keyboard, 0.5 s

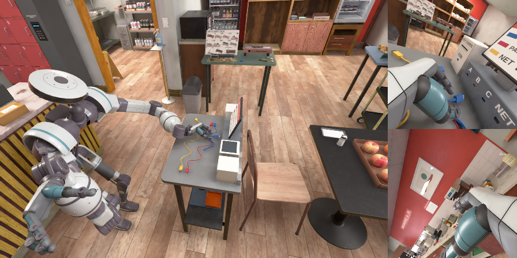R -347 474 233, 95 -4 -32, -32 -5 -95, 119, tips 21 -14 152, 30 130 154, 6 130 155. L 65 979 1073, 81 56 -19, -23 1 -97, 17, tips 21 -32 153, 23 -84 154, 9 -54 92. Base. Camera 1023, -4 65 76, 100 6 0

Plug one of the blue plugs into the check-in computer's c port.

R> a1 r52 L> f1 w1 x1
